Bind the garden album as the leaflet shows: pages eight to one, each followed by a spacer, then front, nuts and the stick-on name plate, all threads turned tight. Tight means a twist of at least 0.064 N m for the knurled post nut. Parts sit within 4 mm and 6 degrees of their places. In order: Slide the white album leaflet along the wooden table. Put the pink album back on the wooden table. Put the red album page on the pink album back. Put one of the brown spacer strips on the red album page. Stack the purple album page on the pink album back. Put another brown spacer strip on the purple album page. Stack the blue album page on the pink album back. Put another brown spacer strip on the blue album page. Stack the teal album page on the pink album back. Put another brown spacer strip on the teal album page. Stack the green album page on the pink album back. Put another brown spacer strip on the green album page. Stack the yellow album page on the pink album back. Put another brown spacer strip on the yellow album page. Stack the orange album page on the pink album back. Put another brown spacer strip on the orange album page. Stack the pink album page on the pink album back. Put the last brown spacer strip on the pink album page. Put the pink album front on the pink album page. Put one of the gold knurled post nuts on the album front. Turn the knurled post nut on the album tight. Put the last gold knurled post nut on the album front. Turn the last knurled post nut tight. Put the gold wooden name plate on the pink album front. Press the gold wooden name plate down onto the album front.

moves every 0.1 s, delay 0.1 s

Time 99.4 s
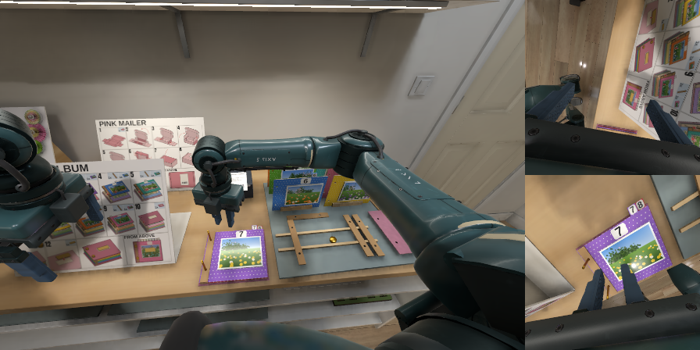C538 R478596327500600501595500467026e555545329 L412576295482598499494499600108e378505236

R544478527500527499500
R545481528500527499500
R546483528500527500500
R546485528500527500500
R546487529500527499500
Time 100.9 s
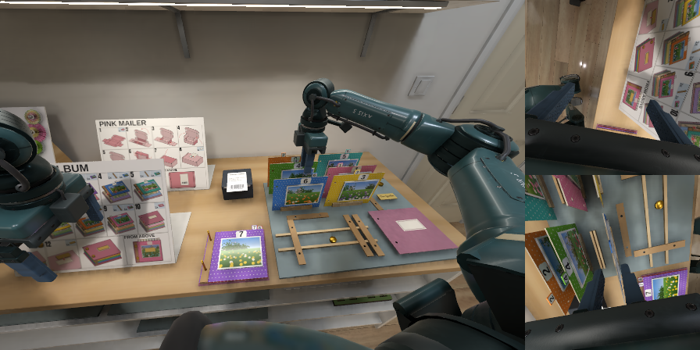C538 R533579361500600500511500401026e592539317 L412576295482598499494499600108e378505236

R500526500
R501532500
R501527501
R500516500500499500500
R500506500
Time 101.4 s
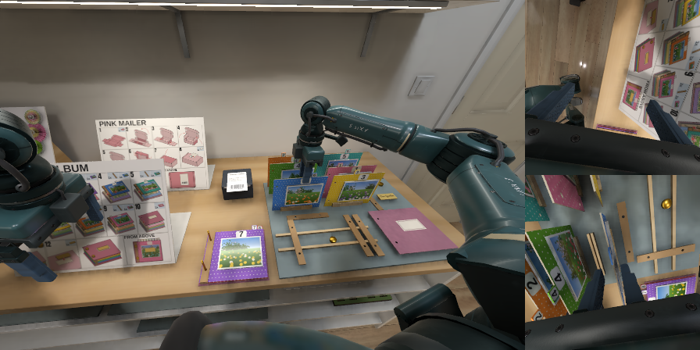C538 R533591361500600500511500401026e593544316 L412576295482598499494499600108e378505236

hold
hold
R500500500500500500474
hold
hold
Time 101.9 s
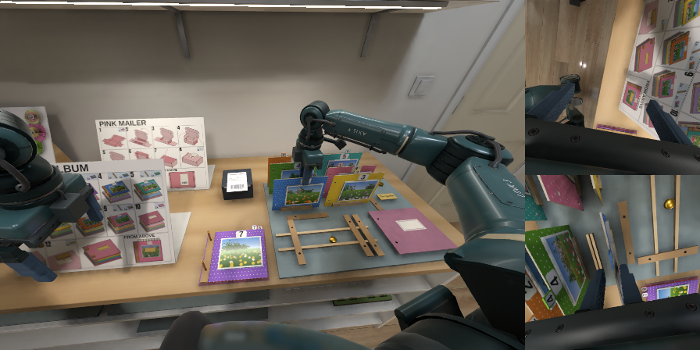C538 R533591361500600500512500401014e593544316 L412576295482598499494499600108e378505236

hold
hold
hold
R500494500 L506499505502503498500
R499483500e499491501 L515497515507509496500
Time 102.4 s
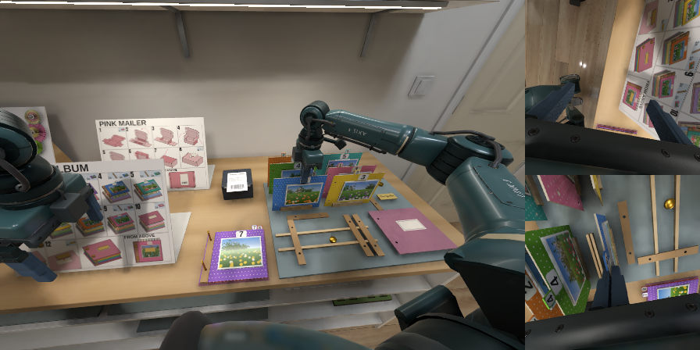C538 R533591361500600500512500401001e593544316 L413576296483599501495499600108e378505236

R496471498499503501500e496488503 L527495526512517493500
R490465494497508502500e493486504 L537494534516523490500
R482467489493516504500 L543493539519526487500
R472473485490524506500 L545491541520527487500
R465479481488529508500 L545490541520527487500
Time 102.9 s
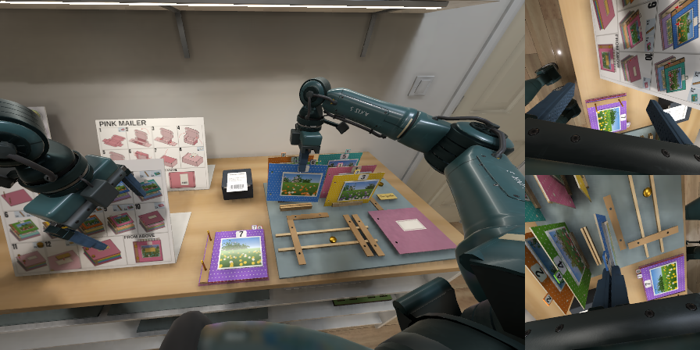C538 R526575357494599492490491401001e589538319 L432572313507595530531469590108e378509241

R463482480487530508500 L547489541520527487500e500515516
R463483481486531508500 L547489540520528486500e501517518
R462482481487531508500 L547488539520528486500
R463482482487531508500 L546489538520527487500
R462481482487531509500 L545489536520526487500
